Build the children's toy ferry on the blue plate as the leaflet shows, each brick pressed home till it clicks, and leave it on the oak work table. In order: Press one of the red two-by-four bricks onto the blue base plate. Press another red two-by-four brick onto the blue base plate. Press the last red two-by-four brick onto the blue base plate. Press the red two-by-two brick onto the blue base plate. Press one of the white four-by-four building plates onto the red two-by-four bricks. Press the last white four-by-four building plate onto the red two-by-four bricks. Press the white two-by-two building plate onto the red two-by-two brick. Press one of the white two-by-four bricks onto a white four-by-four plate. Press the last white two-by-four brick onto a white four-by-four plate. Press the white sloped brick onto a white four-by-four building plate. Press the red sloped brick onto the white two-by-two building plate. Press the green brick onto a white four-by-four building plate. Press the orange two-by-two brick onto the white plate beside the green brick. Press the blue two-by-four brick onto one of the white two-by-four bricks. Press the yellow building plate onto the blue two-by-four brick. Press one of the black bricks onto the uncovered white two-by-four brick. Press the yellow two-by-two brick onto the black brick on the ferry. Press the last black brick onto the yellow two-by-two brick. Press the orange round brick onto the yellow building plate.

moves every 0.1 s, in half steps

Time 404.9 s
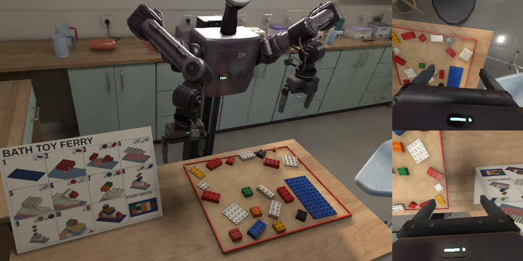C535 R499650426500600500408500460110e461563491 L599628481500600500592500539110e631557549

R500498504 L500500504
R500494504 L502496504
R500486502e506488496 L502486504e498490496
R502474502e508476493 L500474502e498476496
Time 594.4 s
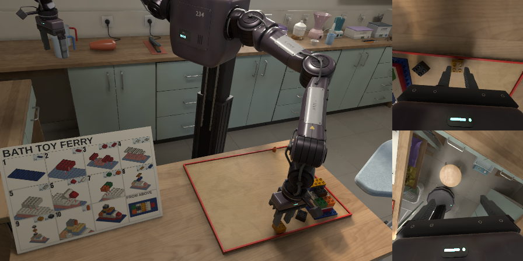C535 R369607519500600500420500560110e405521585 L581684395500600501406500465031e598580459

L500498504
L498500502
L496506502
L494514502
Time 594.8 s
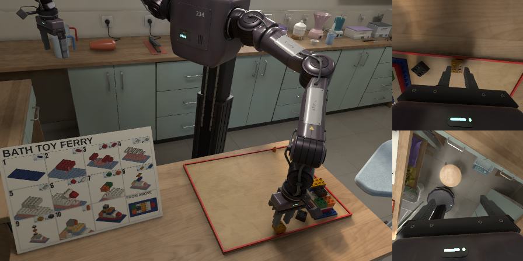C535 R369607519500600500420500560110e405521585 L581685395500600501406500465031e598581459

L496514502
L498510502498498500500
L500506504
hold
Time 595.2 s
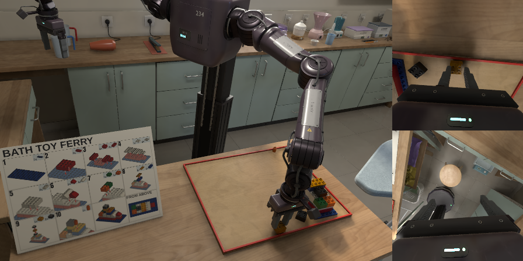C535 R369607519500600500420500560110e405521585 L580687395500600499407500464031e597582458

L500506504502500500488
hold
hold
hold
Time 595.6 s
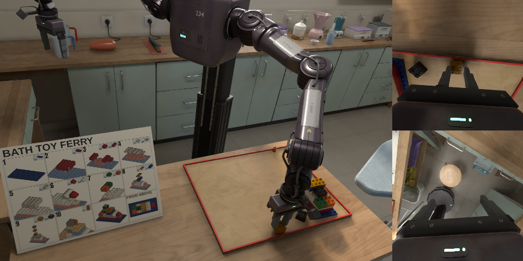C535 R369607519500600500420500560110e405521584 L581687395501600500407501464026e597582458

hold
hold
L498506502500502500500
hold
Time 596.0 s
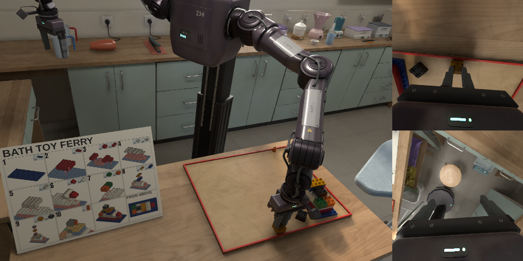C535 R369607519500600500420500560110e405521584 L581687395500600500407500465019e597582458

hold
hold
L498506502500500500512
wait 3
L502506504500500500500
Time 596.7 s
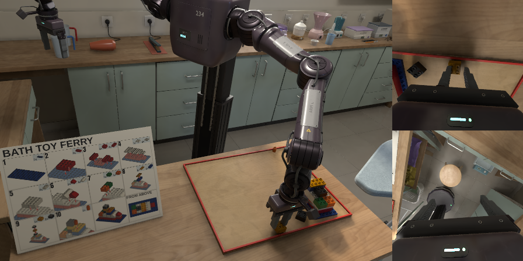C535 R369607519500600500420500560110e405521585 L579686395500600500406500465030e596582458

hold
L506498506
L506484506
L504480504
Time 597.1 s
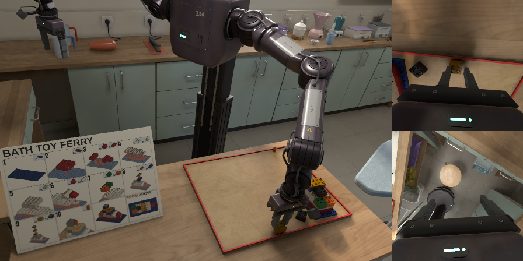C535 R369607519500600500420500560110e405521585 L580685395500600500406500465031e598581459

L504486504
L502494506
hold
hold
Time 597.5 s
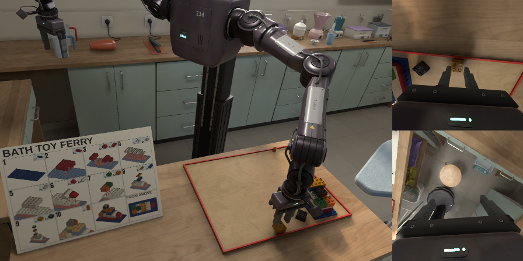C535 R369607519500600500420500560110e405521585 L581684395500600500406500465031e599580459

hold
L502506504500498500500
L502514504500494500500
L500516504
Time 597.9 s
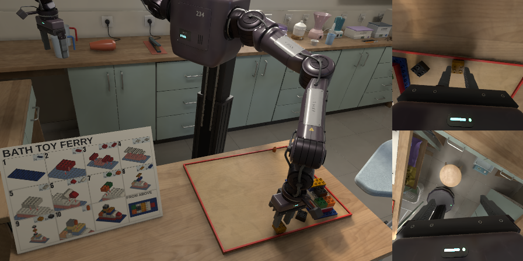C535 R369607519500600500420500560110e405521585 L581686395500600500407500462031e598581459

L500512502
hold
hold
L500498504500500500488
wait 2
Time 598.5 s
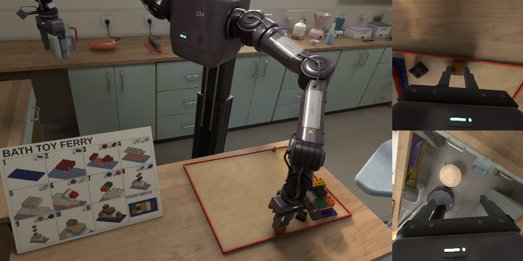C535 R369607519500600500420500560110e405521585 L581688395500600500407500462031e597582458

hold
hold
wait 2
L498498502498500500493
hold
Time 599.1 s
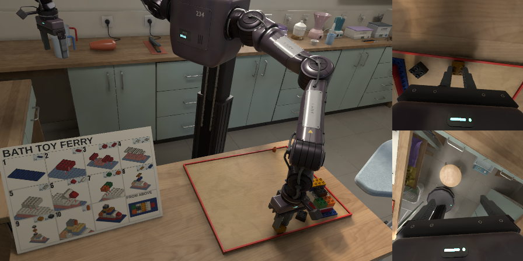C535 R369607519500600500420500560110e405521585 L581687395500600500407500462025e597582459

L500498502500500500504
hold
hold
hold
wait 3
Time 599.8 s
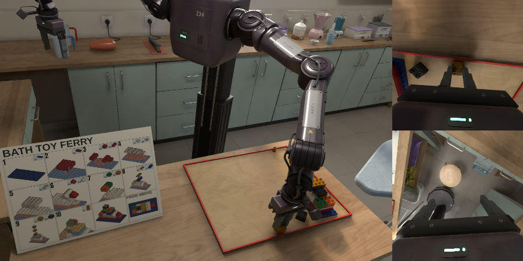C535 R369607519500600500420500560110e405521585 L581687395500600500407500462025e597582458

L500486504
L502470506
L517450517
L536436530500502500500
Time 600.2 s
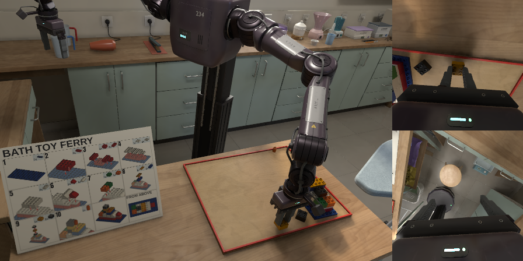C535 R369607519500600500420500560110e405521585 L583682396500600500407500462025e601579461

L563434550500504500500
L585440566500504502500
L595452574500506502500
L597462574500506500500
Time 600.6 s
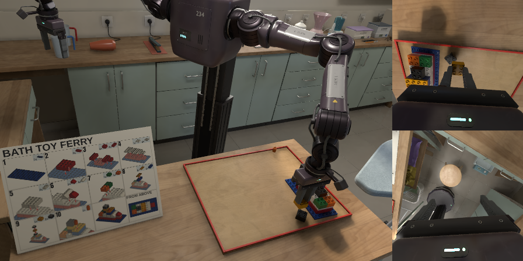C535 R369607519500600500420500560110e405521585 L600669409500600500406500466025e615566474

L595472570502506500500
L587480564502506500500e528462556
L568492552500504500500
L547500537
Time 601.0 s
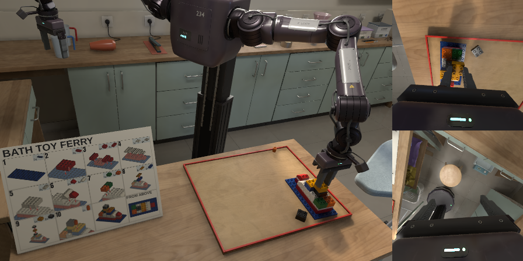C535 R369607519500600500420500560110e405521584 L619665422500600500405500469025e621556486

L524504522
L507504508
hold
hold
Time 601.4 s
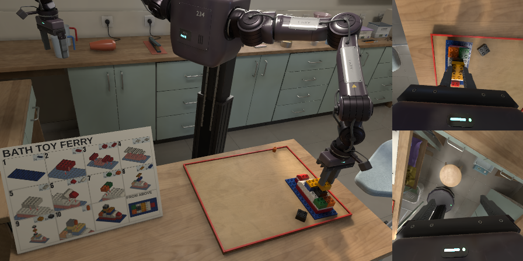C535 R369607519500600500420500560110e405521584 L622666424500600500405500469025e622555487

hold
L500498504
L500500504
L500506502
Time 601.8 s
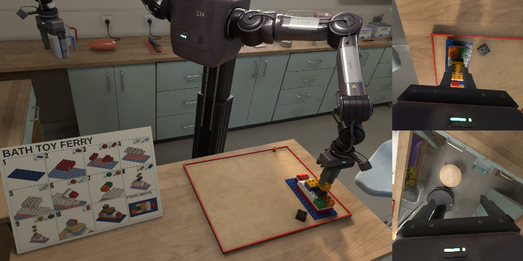C535 R369607519500600500420500560110e405521584 L622666425500600500405500469025e622555488

L500512502500502500500
L498512504
L496506506
L498504506
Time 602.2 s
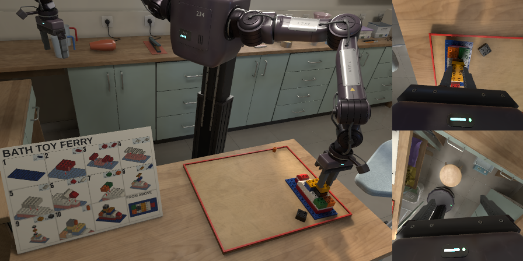C535 R369607519500600500420500560110e405521584 L622669425500600500405500470025e621556487

L500504506
L500510504
L500516504
L500518504
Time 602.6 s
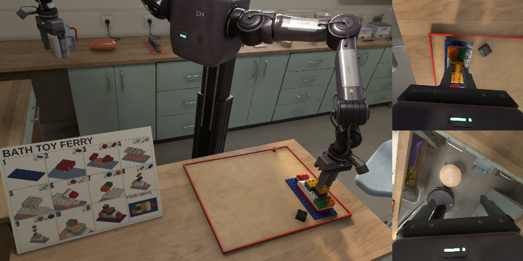C535 R369607519500600500420500560110e405521584 L622670425500600500405500470025e621556486

L500518504
hold
hold
hold
L500508504502500500514
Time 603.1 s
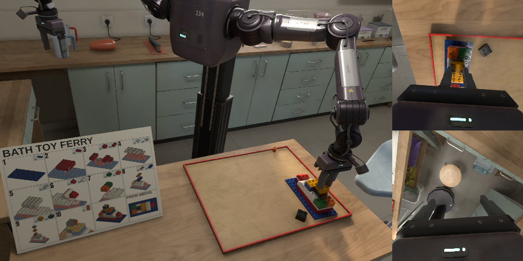C535 R369608519500600500420500560110e405521584 L622670425500600499405500470025e621557486

L500500504500500500509
L500498504
hold
hold
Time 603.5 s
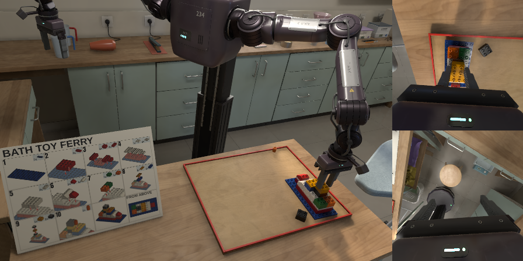C535 R369607519500600500420500560110e405521584 L622670425500600500405500470038e621556487

L498496504
hold
hold
hold
hold
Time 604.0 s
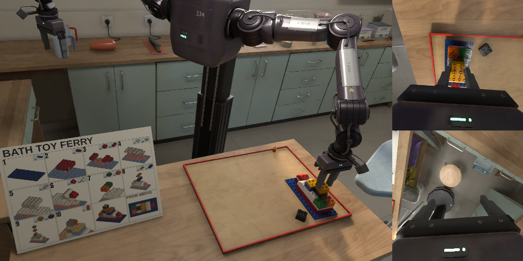C535 R369607519500600500420500560110e405521584 L622670425500600500405500470034e621556487

L500486502
L496474500500496500500
L481478485500476500500
L464490468500454500497
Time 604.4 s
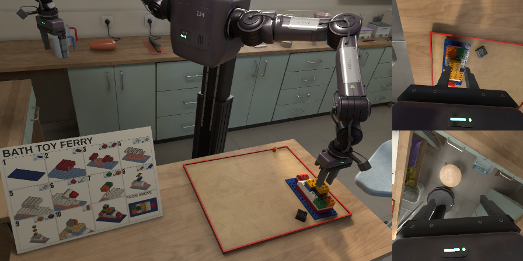C535 R369607519500600500420500560110e405521584 L619666423500600500409500458034e622556487

L447512453500436500507
L438534444500428500500
L440556448500430500500
L451568459500440500500
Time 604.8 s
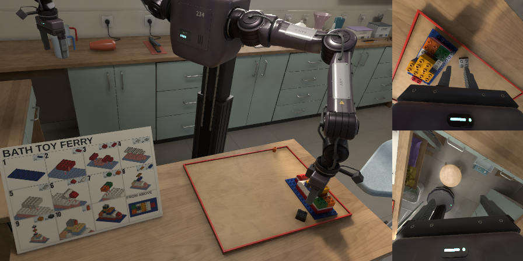C535 R369607518500600500420500560110e405521584 L606676411500600500442500418031e616565476

L470562478500462498500
L487544493498484498500
L496522500498496500500
hold
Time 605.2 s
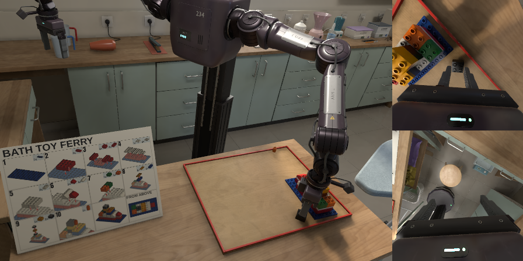C535 R369607519500600500420500560110e405521585 L604684408500600500453500412031e611571469

L500498502
hold
L498500502
L498506502500498500500
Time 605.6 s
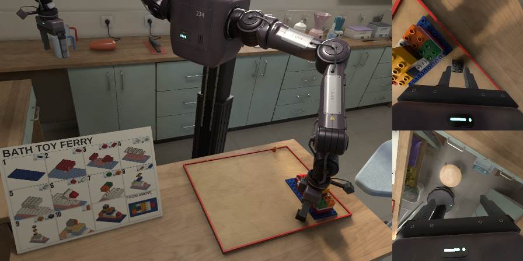C535 R369607519500600500420500560110e405521584 L604684408500600500453500412031e611571469

L500514504
L500514504
L500510502
hold
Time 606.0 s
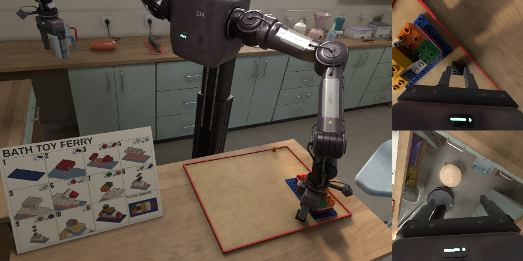C535 R369607519500600500420500560110e405521585 L604688408500600501453500412031e610573468

hold
L500498504498500500488
hold
hold
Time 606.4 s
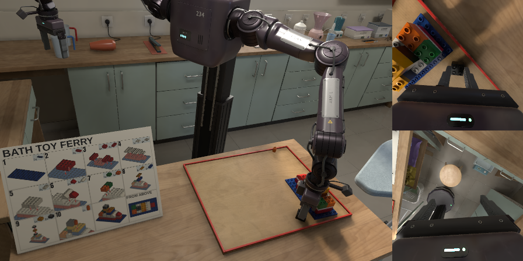C535 R369607519500600500420500560110e405521585 L604688408500600500453500412031e610573468

hold
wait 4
L498498502500500500515
L498498502500500500503
L500490502
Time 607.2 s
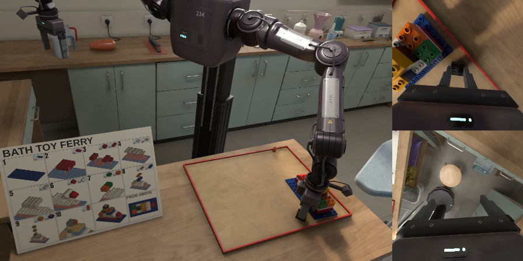C535 R369607519500600500420500560110e405521584 L604687408500600500453500412028e610573468

L500476502
L500474502
hold
L498498504500502500500
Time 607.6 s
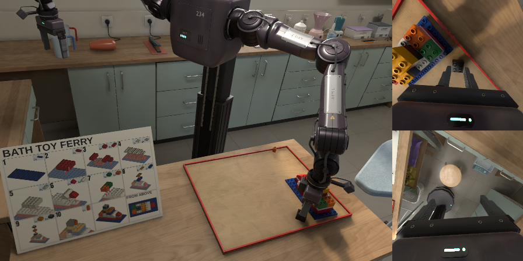C535 R369607519500600500420500560110e405521585 L604684408500600500453500412031e611571470

hold
hold
hold
hold
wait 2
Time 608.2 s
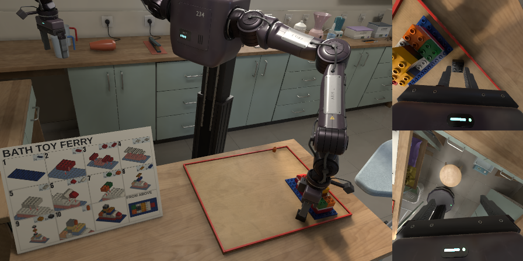C535 R369607519500600500420500560110e405521585 L604684408500600500453500412031e611571469

L500506502500498500500
L500514502
L500514502
L500510502
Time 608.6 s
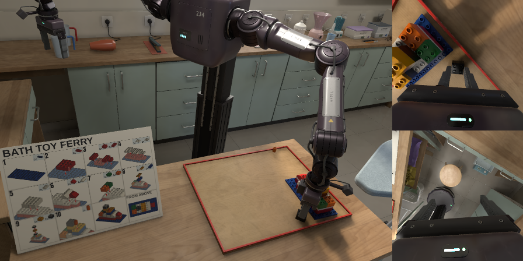C535 R369607519500600500420500560110e405521585 L604686408500600500453500412031e610573468

hold
L500500504
L500498504500500500488
hold
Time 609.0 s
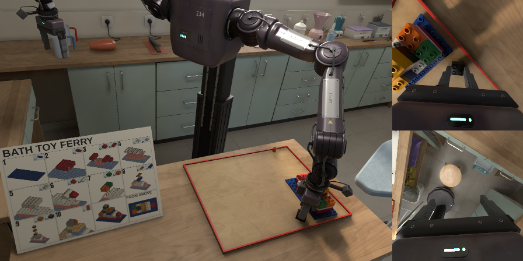C535 R369607519500600500420500560110e405521585 L604688408500600500453500412031e610573468

hold
hold
hold
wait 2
L498498502498500500493
